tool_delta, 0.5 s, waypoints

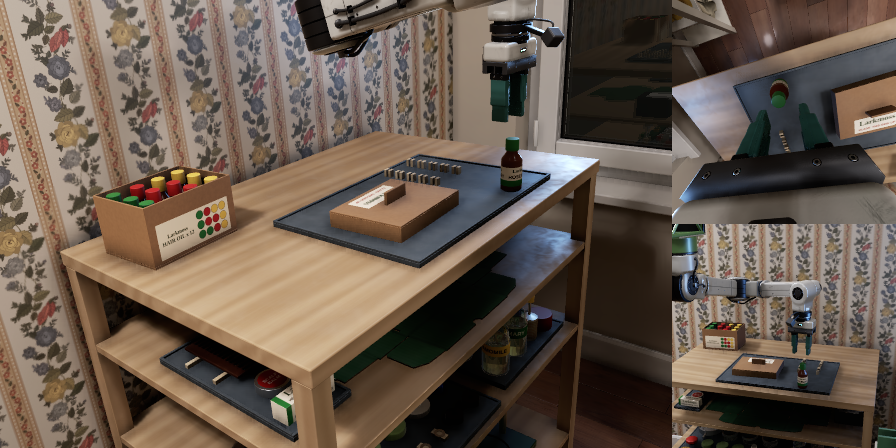R 288 256 1088, 0 100 0, -72 -1 -70, 42. Base. Camera 412, -3 38 92, 100 8 0

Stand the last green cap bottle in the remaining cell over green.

R506492558500500500500 B500500500
